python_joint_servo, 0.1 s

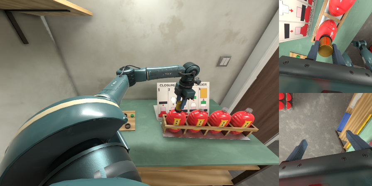R joints -23 125 34 115 -58 83 -140, 377 -299 344, 0 0 -100, 0 100 0, 110. L joints 89 51 -83 88 -91 96 12, 512 292 237, 0 0 -100, -43 -90 0, 35. Torso joints 438. Base. Head 56 32. Camera 79 74 587, 47 70 -54, 83 -56 0
right.servo_j([-0.394, 2.178, 0.596, 2.006, -1.017, 1.446, -2.443])
right.gripper.move(0.110)
left.servo_j([1.551, 0.884, -1.441, 1.531, -1.588, 1.684, 0.205])
left.gripper.move(0.035)
torso.move(0.438)
base.move(0.000, 0.000, 0.000)
head.move(0.977, 0.566)

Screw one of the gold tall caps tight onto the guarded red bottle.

right.servo_j([-0.395, 2.179, 0.596, 2.006, -1.016, 1.446, -2.443])
left.servo_j([1.544, 0.884, -1.434, 1.531, -1.592, 1.685, -0.292])
left.gripper.move(0.030)
